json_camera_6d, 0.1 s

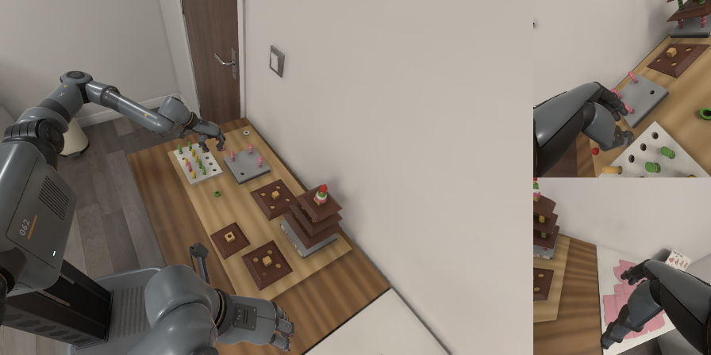R -23 282 506, -5 64 76, 100 8 0, 96, tips 17 -13 122, 29 106 123, 6 107 125, -18 107 121. L -213 -118 1040, -2 64 77, -94 24 -22, 29, tips 17 -24 124, 26 -70 125, 6 -69 124, -13 -40 66. Base. Camera 1664, 5 -64 -77
{"right": {"position": [-0.023, 0.282, 0.506], "rotation": [0.058, -0.763, 0.644, 0.997, 0.076, 0.000], "gripper": 0.096, "thumb": [0.017, -0.013, 0.122], "index": [0.029, 0.106, 0.123], "middle": [0.006, 0.107, 0.125], "ring": [-0.018, 0.107, 0.121]}, "left": {"position": [-0.213, -0.118, 1.040], "rotation": [0.327, 0.732, -0.597, -0.945, 0.242, -0.221], "gripper": 0.029, "thumb": [0.017, -0.024, 0.124], "index": [0.026, -0.070, 0.125], "middle": [0.006, -0.069, 0.124], "ring": [-0.013, -0.040, 0.066]}, "base": [0.000, 0.000, 0.000]}

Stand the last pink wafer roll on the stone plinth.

{"right": {"position": [-0.023, 0.282, 0.506], "rotation": [0.059, -0.762, 0.645, 0.997, 0.076, -0.001], "gripper": 0.096, "thumb": [0.017, -0.013, 0.122], "index": [0.029, 0.106, 0.124], "middle": [0.006, 0.107, 0.125], "ring": [-0.018, 0.107, 0.121]}, "left": {"position": [-0.232, -0.112, 1.036], "rotation": [0.227, 0.751, -0.620, -0.974, 0.163, -0.159], "gripper": 0.029, "thumb": [0.017, -0.024, 0.124], "index": [0.026, -0.070, 0.125], "middle": [0.006, -0.069, 0.125], "ring": [-0.013, -0.041, 0.066]}, "base": [0.000, 0.000, 0.000]}
